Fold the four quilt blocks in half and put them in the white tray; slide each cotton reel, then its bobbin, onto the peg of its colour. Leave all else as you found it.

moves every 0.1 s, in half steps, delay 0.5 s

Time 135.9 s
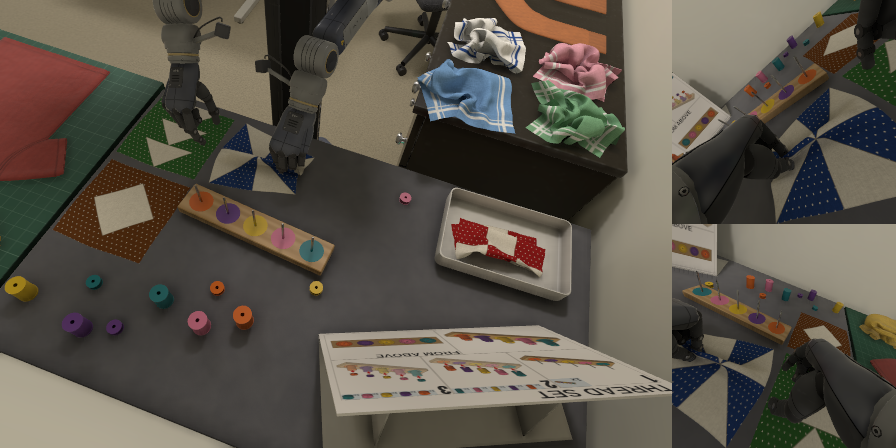C560 R449673402533594489467500406030t515516624i515578626m506544574r490540566l478539560e457616508 L490682387496599491534510594000t515462626i517448626m507456564r491459558l479459552e540628483

R511502494501500501500 L503496497509502511500
R517502494 L503492497510502516500
R520504494501500501500 L503490500513500518500
R520504494500500503500 L501490501513500518500
R521504493501500504500 L501492501511502520500
R524506493e501504493 L503494500510502518500
R524506493503500503500e494506494 L504496499510500518500
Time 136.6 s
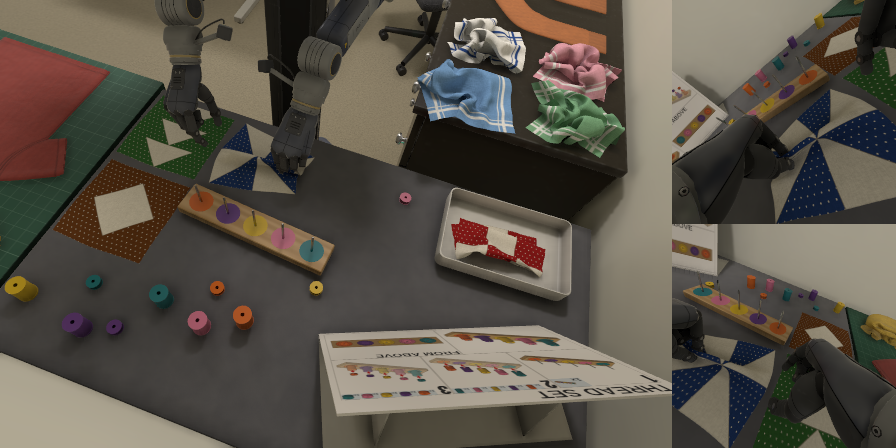C560 R450673401532594489467500406030t515516624i515578626m506544574r490540566l478539560e458617507 L490682387492600495533508594000t515461626i517448626m507455562r490457556l478458551e540628483

R525506491501500504500e494506494 L504496499511500520500
R525506491500500506500e493506493 L503498500511500520500
R527506490500500506500e489510492 L503498500510500518500
R524506493501500504500e491508492 L501498501507500516500
R517504497 L501498501504500513500
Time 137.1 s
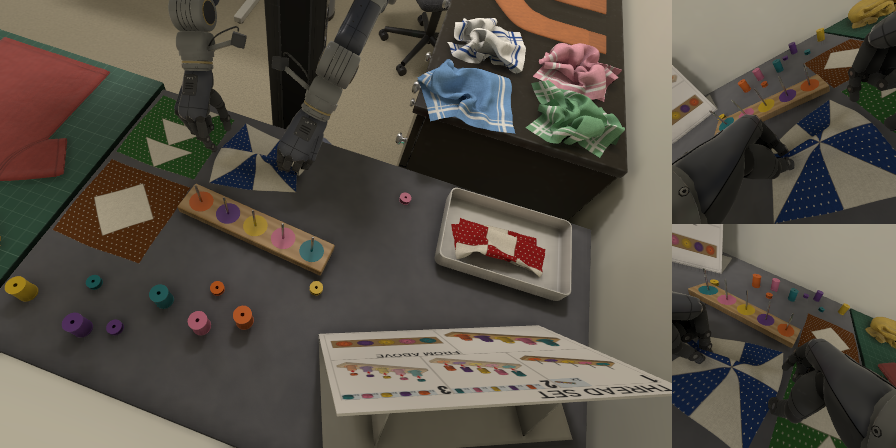C560 R456674399530595490467501406030t515516624i515578626m506544574r490540566l478539560e460617505 L490680387475597506533503594000t515461626i517448626m507455562r490457556l478458551e540629481

R508502500501500501500
R503500500 L500500500501500501500
hold
hold
hold
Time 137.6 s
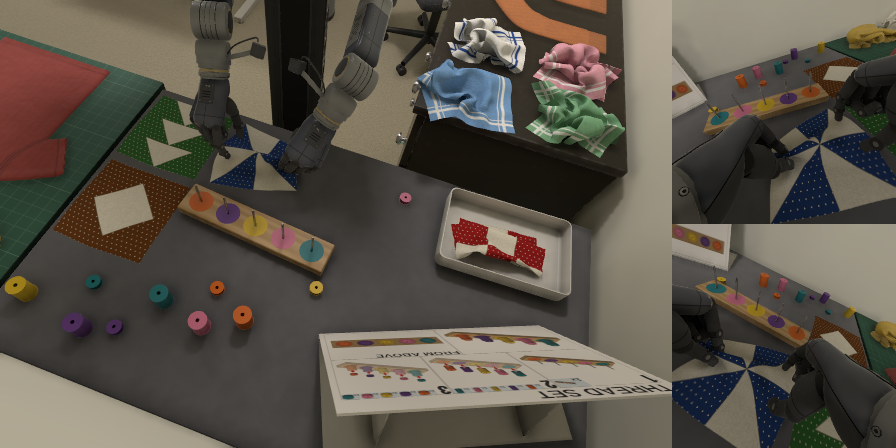C560 R463676396526596492467501406030t515516624i515578626m506544574r490540566l478539560e457619503 L490679387459590514533500594000t515461626i517448626m507455562r490457556l478458551e539629479

hold
R500510503
R501520504
R501522504
R500522500497500500500
R500518500
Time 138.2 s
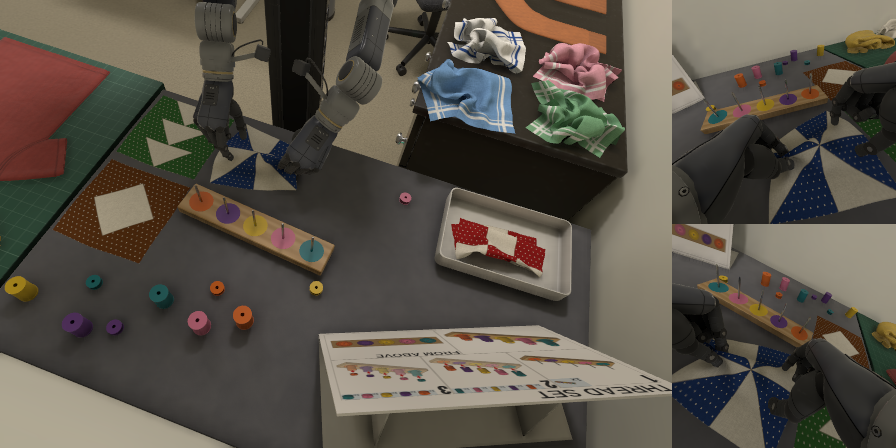C560 R464677396525597493467501406030t515516624i515578626m506544574r490540566l478539560e458619503 L490679387456588516533500594000t515461626i517448626m507455562r490457556l478458551e539629478

R500512503500500500500
R500506503
hold
hold
Rt500506500i500494500
